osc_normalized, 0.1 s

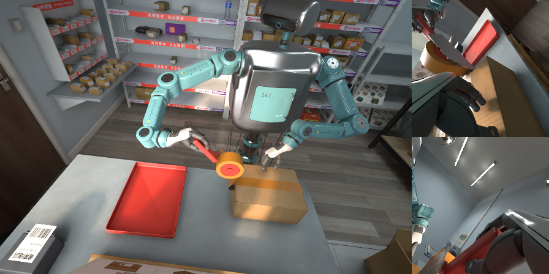R 447 -339 304, 17 85 -49, 15 47 87, 19, tips 14 25 125, 20 58 124, 5 61 124. L 396 -30 141, 27 3 -96, -26 97 -4, 40, tips 16 -20 124, 21 -76 125, 4 -74 125. Base. Camera 955 -363 797, -75 4 -66, -1 100 6

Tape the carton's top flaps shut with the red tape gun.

[0.000, 0.000, 0.000, 0.000, 0.000, 0.000, 0.92, 0.000, 0.000, 0.000, 0.000, 0.000, 0.000, 0.000, 0.000, 0.000, 0.000, 0.000, 0.000, 0.000, 0.000, 0.000, 0.17, 0.000, 0.000, 0.000, 0.000, 0.000, 0.000, 0.000, 0.000, 0.000, 0.000, 0.000, 0.000]
